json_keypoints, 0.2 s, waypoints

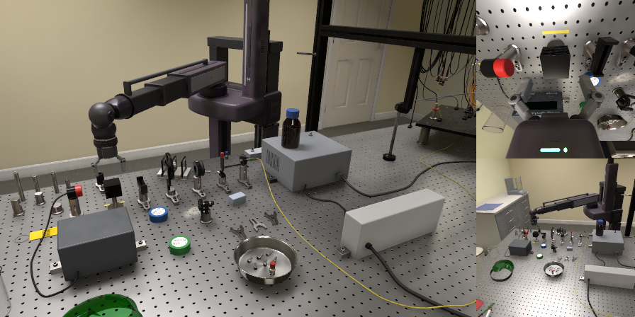R 790 254 133, 1 0 -100, -91 41 -1, 70. Camera 1282 1195 630, -70 -58 -41, -64 76 1
{"arm": {"points": [789.3, 254.7, 253.2, 830.9, 235.7, 133.5, 748.9, 272.6, 132.9]}}

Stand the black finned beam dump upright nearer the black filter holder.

{"arm": {"points": [789.0, 253.9, 276.8, 830.9, 235.6, 157.1, 748.8, 272.4, 156.5]}}
